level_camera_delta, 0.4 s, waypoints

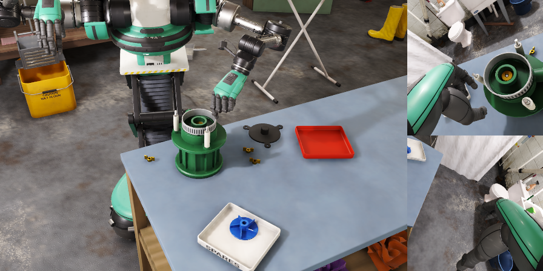R -436 543 1164, 0 100 0, 13 0 -99, 96, tips 15 -12 123, 21 106 124, 4 106 125, -13 107 122, -28 104 102. L 64 727 1061, 0 100 1, 69 -1 72, 24, tips 15 -20 125, 16 -73 126, 6 -43 74, -10 -40 66, -22 -39 60. Base. Camera 1782, 0 61 79, 100 -1 0

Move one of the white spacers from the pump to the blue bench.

R500500500500500500500 L455506453500518500501t500501500i500500500m500500500r500499499l500500500 B500500500
